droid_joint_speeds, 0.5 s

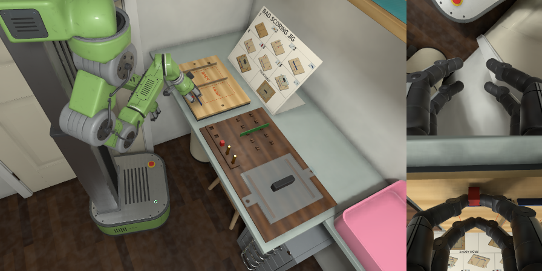R joints -54 -43 59 92 8 -97 -23, 373 51 935, 54 13 -83, -25 97 -1, 8, tips 18 -11 146, 18 12 146, -18 6 146, -18 -4 146. L joints 6 -39 19 73 153 63 130, 169 241 601, -2 13 -99, -84 53 9, 29, tips 18 23 147, 18 -22 147, -18 -22 147, -18 23 147. Torso joints 775. Base. Camera 166 -769 1817, 18 55 -81, 98 -20 8

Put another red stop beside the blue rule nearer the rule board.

[0.00, 0.00, 0.00, 0.00, 0.00, -0.01, 0.00, 0.90, 0.000, -0.049, 0.024, 0.000, 0.069, 0.036, 0.000, 0.067, 0.040, 0.000, -0.067, 0.042, 0.00, 0.00, 0.00, 0.00, 0.00, 0.00, 0.00, 0.77, 0.000, 0.000, 0.000, 0.000, 0.000, 0.000, 0.000, 0.000, 0.000, 0.000, 0.000, 0.000, 0.000, 0.000, 0.000, 0.000]
